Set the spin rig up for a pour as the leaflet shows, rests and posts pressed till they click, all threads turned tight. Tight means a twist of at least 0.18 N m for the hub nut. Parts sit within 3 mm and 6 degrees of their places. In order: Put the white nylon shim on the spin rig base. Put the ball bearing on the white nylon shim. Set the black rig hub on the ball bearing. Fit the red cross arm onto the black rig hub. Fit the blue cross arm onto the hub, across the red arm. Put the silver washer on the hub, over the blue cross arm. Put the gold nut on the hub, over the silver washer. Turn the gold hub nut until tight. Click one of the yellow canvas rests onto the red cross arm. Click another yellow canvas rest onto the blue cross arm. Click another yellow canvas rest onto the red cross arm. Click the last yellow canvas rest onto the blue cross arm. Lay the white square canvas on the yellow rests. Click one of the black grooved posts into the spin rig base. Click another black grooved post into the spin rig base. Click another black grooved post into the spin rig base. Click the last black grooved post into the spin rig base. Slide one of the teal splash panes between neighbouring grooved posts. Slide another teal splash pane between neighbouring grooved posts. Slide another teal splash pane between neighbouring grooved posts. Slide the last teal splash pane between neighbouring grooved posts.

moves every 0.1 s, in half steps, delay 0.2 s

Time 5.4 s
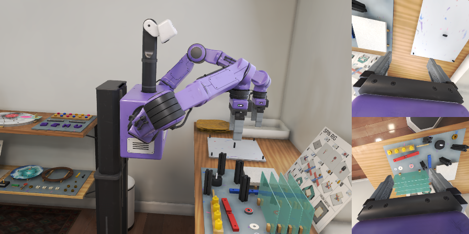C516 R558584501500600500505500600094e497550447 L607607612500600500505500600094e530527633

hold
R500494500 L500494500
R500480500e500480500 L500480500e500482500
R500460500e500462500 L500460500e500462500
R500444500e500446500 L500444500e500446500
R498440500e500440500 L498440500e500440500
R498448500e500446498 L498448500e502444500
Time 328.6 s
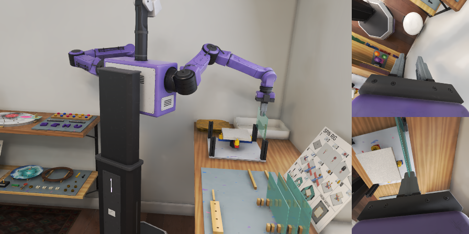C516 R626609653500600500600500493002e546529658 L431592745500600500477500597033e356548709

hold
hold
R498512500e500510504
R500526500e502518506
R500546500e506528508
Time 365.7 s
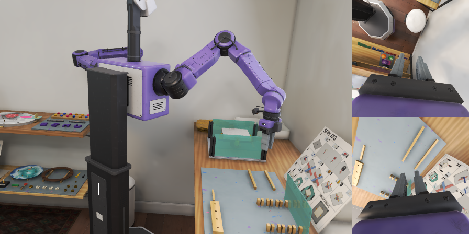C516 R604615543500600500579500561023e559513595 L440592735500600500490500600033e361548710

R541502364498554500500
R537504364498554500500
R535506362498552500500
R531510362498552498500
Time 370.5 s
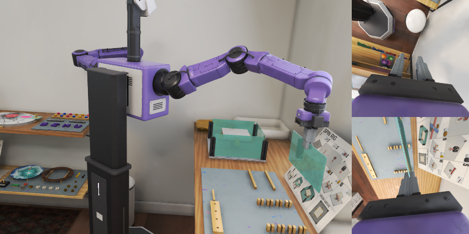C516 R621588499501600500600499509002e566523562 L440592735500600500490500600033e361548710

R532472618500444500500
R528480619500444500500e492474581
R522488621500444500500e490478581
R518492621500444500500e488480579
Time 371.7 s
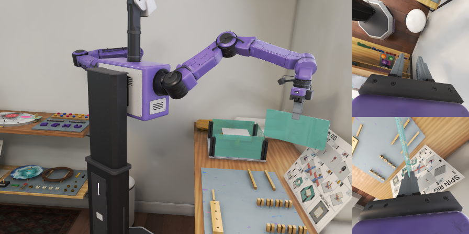C516 R629581551500600500559500580002e559512594 L440592735500600500490500600033e361548710

R482498619500446500500e459490566
R478500619500444502500e455488560
R474500620502444500500e451486559
R470498618502444500500
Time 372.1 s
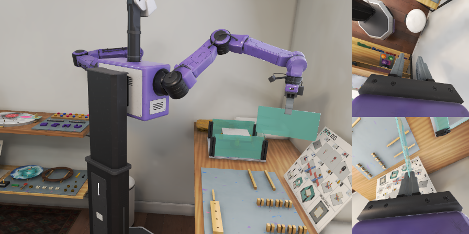C516 R627581569500600500534500594002e553510604 L440592735500600500490500600033e361548710

R466498616502444500500
R460498616500444502500
R456498614500444502500e441492549
R452498613500444500500
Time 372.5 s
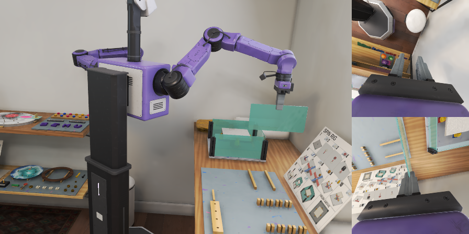C516 R621581589500600500502500600002e543507614 L440592735500600500490500600033e361548710

R450498611500446500500
R446498609500446500500
R442498607500446500500
R437500603500444502500e435478513
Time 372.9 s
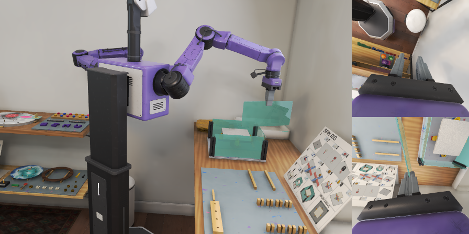C516 R614581606501600500473500596002e533506621 L440592735500600500490500600033e361548710

R433500602500444502500e436468495
R429500598500444502500e439460481
R425498596500444500500e440458471
R423496594502444500500e444460465
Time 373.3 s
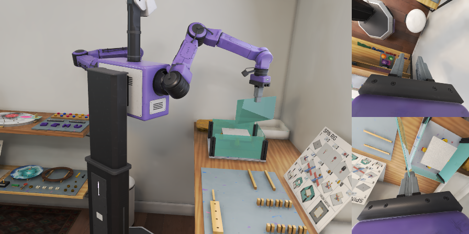C516 R604581621500600500446500584002e523502622 L440592735500600500490500600033e361548710

R419498590502444500500e450460461
R414498587502444500500e458464456
R412502583500444500500e464464454
R408506581500444502500e471468451
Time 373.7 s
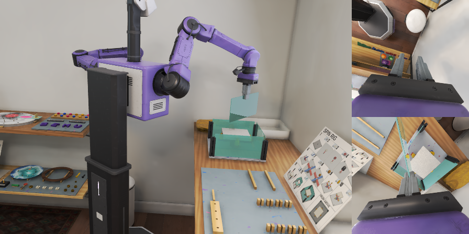C516 R593581633500600500427500568002e517498618 L440592735500600500490500600033e361548710

R406510577500444502500e479472451
R402518573500444502500e480478461
R400530569500444500500e488482465
R395546564500444500500e491488476
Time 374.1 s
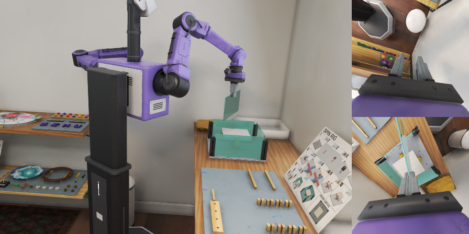C516 R578583647500600500409500540002e511492610 L440592735500600500490500600033e361548710

R403564555502450500500e509492483
R418580542502458500500e518502501
R441582529502472502500
R465572516500482502500
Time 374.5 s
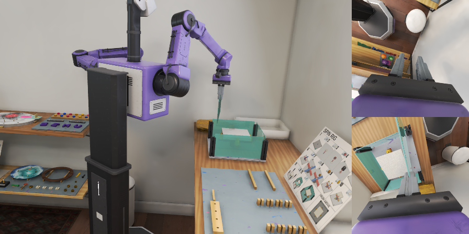C516 R564589655501600500401501517002e510491608 L440592735500600500490500600033e361548710

R482550507
hold
hold
hold
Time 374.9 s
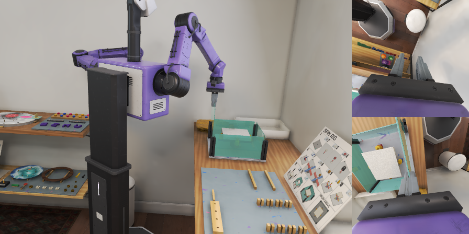C516 R558600658500600500400500507002e514492610 L440592735500600500490500600033e361548710

hold
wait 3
R504510498500502498500
R506520498
R506530498
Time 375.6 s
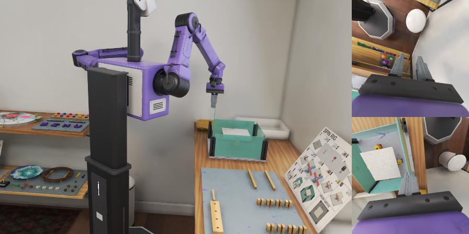C516 R558601657500600500400500506002e514492610 L440592735500600500490500600033e361548710

R504530500
R502526500
R502522500
R500520498
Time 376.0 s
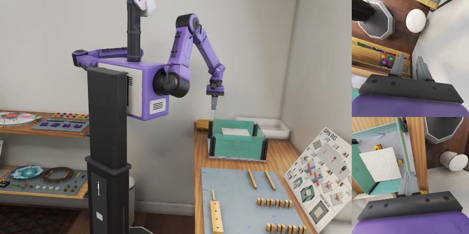C516 R559604657500600500400500507002e515493612 L440592735500600500490500600033e361548710

R500520498
R500518498
R500514500
hold
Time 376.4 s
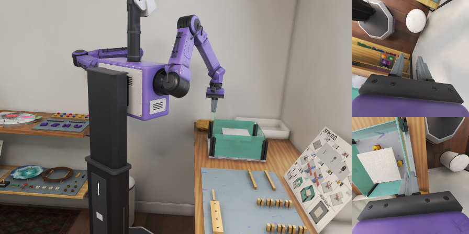C516 R559608657500600500400500507002e517495614 L440592735500600500490500600033e361548710

R500504500
hold
hold
hold
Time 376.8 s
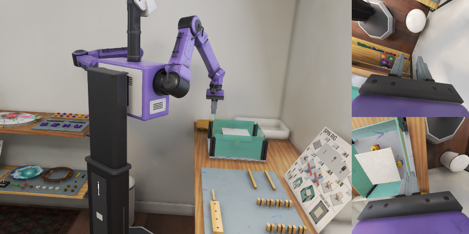C516 R559610657500600500400500507002e517495615 L440592735500600500490500600033e361548710

hold
R502500498
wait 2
R500512498
R500526498
R500546498
R502560500
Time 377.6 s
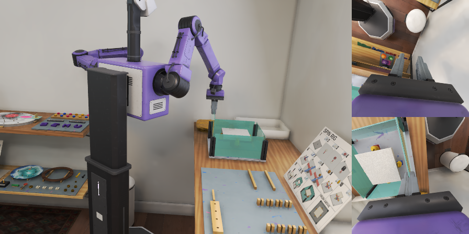C516 R559610657500600500400500507002e518496615 L440592735500600500490500600033e361548710

R502568500
R502572500
R502572500
R500570500
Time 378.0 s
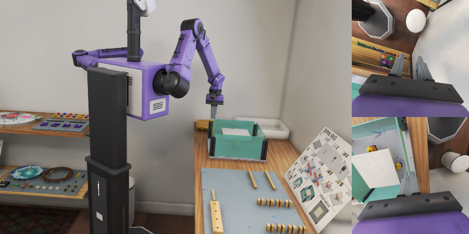C516 R559619657500600500400500507002e522500620 L440592735500600500490500600033e361548710

R500558500
R502546500
R502534500
R502524500
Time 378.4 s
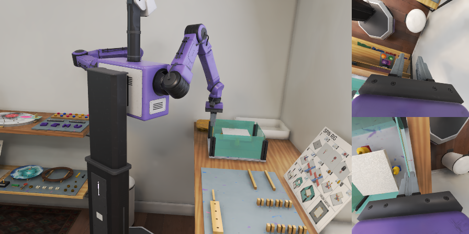C516 R559629657500600500400500507002e526504623 L440592735500600500490500600033e361548710

R502514500
hold
hold
hold
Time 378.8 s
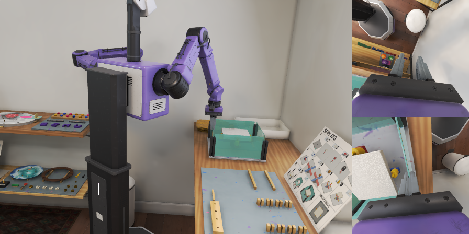C516 R559633657500600500400500507002e528507625 L440592735500600500490500600033e361548710

R502506498502502500518
hold
hold
R500502500
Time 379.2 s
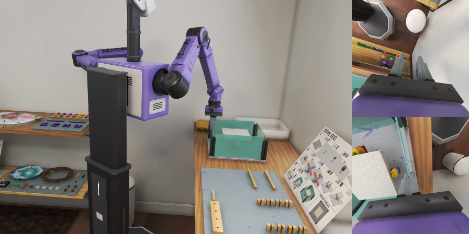C516 R559633657500600500400500507020e528507625 L440592735500600500490500600033e361548710

R498496500
R498482500
R498464500e477480489
R500432500
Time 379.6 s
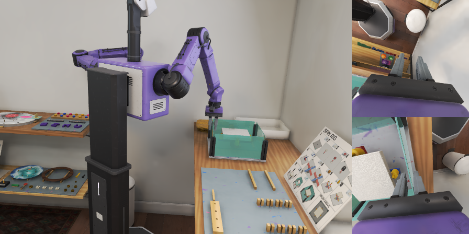C516 R559633657500600500400500508020e528507625 L440592735500600500490500600033e361548710

R500404498
R500388500
R500390498
R498410498
